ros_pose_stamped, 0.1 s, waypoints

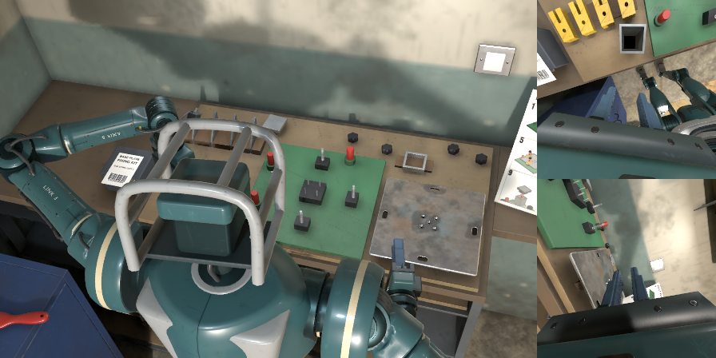R 355 -248 133, 98 21 2, 0 -9 100, 17. L 364 266 221, 0 0 -100, -51 -86 0, 38. Base. Camera -429 -300 1280, 60 26 -76, 30 -95 -9
right_pose: {position: {x: 0.3549, y: -0.2478, z: 0.1330}, orientation: {x: 0.463, y: 0.524, z: 0.574, w: 0.426}}
right_gripper: {position: 0.0173}
left_pose: {position: {x: 0.3645, y: 0.2656, z: 0.2208}, orientation: {x: 0.964, y: -0.266, z: -0.002, w: 0.001}}
left_gripper: {position: 0.0383}
base: {forward: 0.0000, left: 0.0000, turn_left: 0.000}

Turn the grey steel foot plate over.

right_pose: {position: {x: 0.3406, y: -0.2792, z: 0.1264}, orientation: {x: 0.488, y: 0.510, z: 0.537, w: 0.462}}
left_pose: {position: {x: 0.3644, y: 0.2657, z: 0.2209}, orientation: {x: 0.965, y: -0.261, z: 0.001, w: 0.002}}
base: {forward: -0.0004, left: 0.0000, turn_left: 0.000}
